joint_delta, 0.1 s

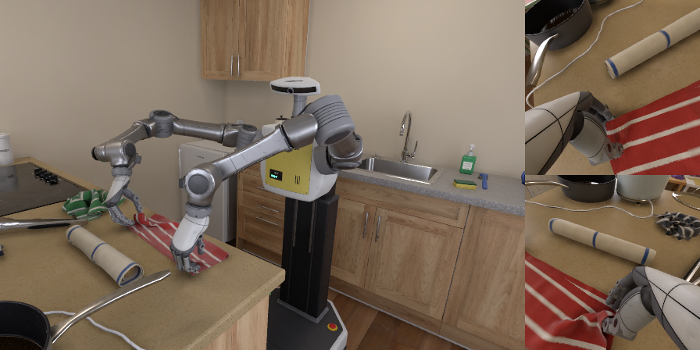R joints 82 72 -88 82 -68 59 -148, 643 -268 946, -40 34 -85, 91 1 -42, 24, tips 15 30 134, 25 70 136, 7 71 136, -11 71 131. L joints 111 41 -114 91 115 -51 65, 670 68 942, -49 -14 -86, -87 0 50, 24, tips 15 -31 134, 25 -70 135, 7 -70 135, -11 -71 132. Torso joints 654. Base. Camera 1162 657 1400, -77 -58 -28, -61 79 4

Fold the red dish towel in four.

R499495501489503503493501t500500500i500501500m500501500r500500500 L497496502485506496489500t500500500i500500500m500500500r500500500 B500500500
